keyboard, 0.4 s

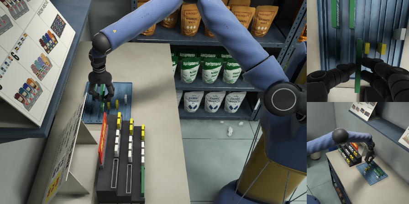R -218 929 968, -1 100 0, 100 1 2, 7, tips 0 -14 176, 15 15 178, -15 16 178. Base. Camera 1037, 3 70 71, 100 -5 0

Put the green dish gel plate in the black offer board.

> d60 r69 s22 k1 j2 x7
